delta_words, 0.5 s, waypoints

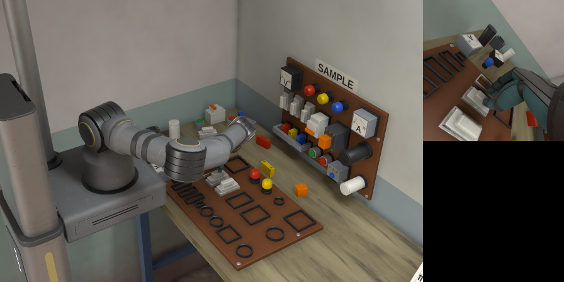R 20 1018 1374, 1 100 1, -52 0 86, 12, tips 13 24 104, 16 48 106, 4 49 105. Base. Camera 1081, 0 56 83, 100 0 0

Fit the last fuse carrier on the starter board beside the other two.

R left 22 up 16 away 199 cw 13 tipleft 1 open 23t500491501i501514499m499514501 B500500500
